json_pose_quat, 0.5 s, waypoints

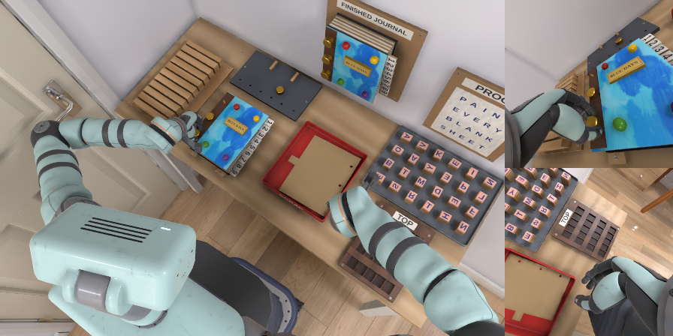R 394 -161 162, 29 65 -71, -28 -65 -71, 20, tips 13 23 104, 20 56 105, 5 56 105. L 422 282 62, -1 -1 -100, -92 -39 1, 18, tips 13 -25 104, 20 -54 105, 5 -56 105. Base. Camera 163 -223 1029, 24 29 -92, 54 -83 -12
{"right": {"position": [0.394, -0.161, 0.162], "rotation": [0.374, -0.904, 0.190, -0.080], "gripper": 0.020, "thumb": [0.013, 0.023, 0.104], "index": [0.020, 0.056, 0.105], "middle": [0.005, 0.056, 0.105]}, "left": {"position": [0.422, 0.282, 0.062], "rotation": [0.006, 0.833, -0.553, 0.000], "gripper": 0.018, "thumb": [0.013, -0.025, 0.104], "index": [0.020, -0.054, 0.105], "middle": [0.005, -0.056, 0.105]}, "base": [0.000, 0.000, 0.000]}

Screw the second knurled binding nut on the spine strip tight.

{"right": {"position": [0.393, -0.160, 0.162], "rotation": [0.373, -0.904, 0.190, -0.081]}, "left": {"position": [0.421, 0.284, 0.062], "rotation": [0.003, 0.414, -0.910, 0.000], "gripper": 0.000, "thumb": [0.015, -0.052, 0.093], "index": [0.018, -0.042, 0.100], "middle": [0.005, -0.039, 0.098]}}
